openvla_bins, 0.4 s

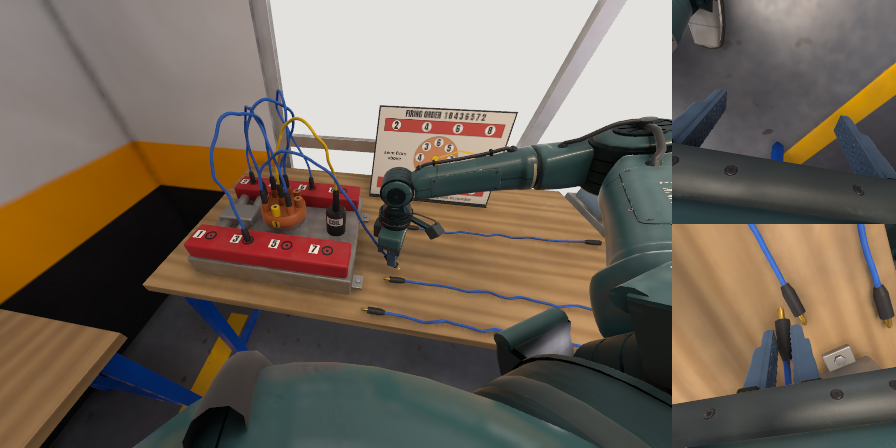R 143 87 566, 12 76 64, -41 62 -67, 15. L -361 782 471, 2 73 68, -94 24 -23, 110. Base. Head -20 43. Camera 1318, 0 -73 -68

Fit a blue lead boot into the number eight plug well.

93 50 158 166 69 182 1 128 128 128 128 128 128 255 128 128 128 128 128
